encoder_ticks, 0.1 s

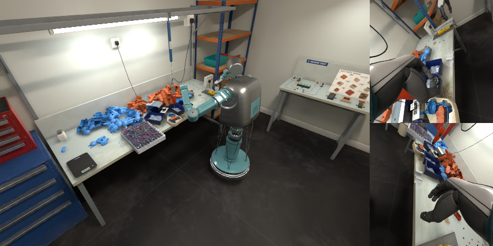R joints 45 62 -28 126 81 -75 -7, 434 -231 191, 0 0 -100, 57 82 0, 45, tips 15 17 125, 21 77 126, 4 76 125. L joints 41 67 -13 120 93 -79 -17, 442 291 243, 4 -3 -100, -57 82 -4, 1, tips 18 -34 106, 19 -56 108, 6 -44 67. Torso joints 253. Base. Camera -616 1446 1110, 56 -59 -59, -73 -68 -1
2566,2753,1729,3476,2972,1197,1973,45,15,17,125,21,77,126,4,76,125,2518,2807,1905,3408,3105,1145,1853,1,18,-34,106,19,-56,108,6,-44,67,253,0,0,2048

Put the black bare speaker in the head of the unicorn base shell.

2570,2749,1727,3477,2969,1194,1977,45,15,16,125,21,77,126,4,76,125,2514,2809,1908,3405,3108,1146,1848,0,18,-36,105,19,-53,106,6,-44,66,253,1,7,2047
